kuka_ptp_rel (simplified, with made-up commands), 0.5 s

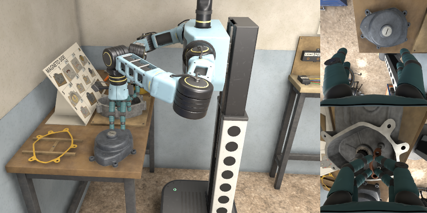R joints 68 24 -80 120 -119 99 83, 374 -14 933, 20 3 -98, -97 -13 -20, 2, tips 18 -8 130, 19 10 130, -19 8 131, -19 -10 131. L joints 83 88 -74 132 -84 97 -45, 344 319 1018, 0 0 -100, 0 -100 0, 112, tips 19 66 131, 19 -66 131, -19 -66 131, -19 66 131. Torso joints 707. Base. Camera 157 1164 1520, 5 -88 -47, -100 -6 0

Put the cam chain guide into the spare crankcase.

R: PTP_REL {A1 -0.11, A2 0.35, A3 -0.01, A4 0.30, A5 -0.07, A6 -0.05, A7 -0.05}
R: GRIP(0.0)
R: SET_ring({ring_x 1.0, ring_y -0.2, ring_z -1.0})
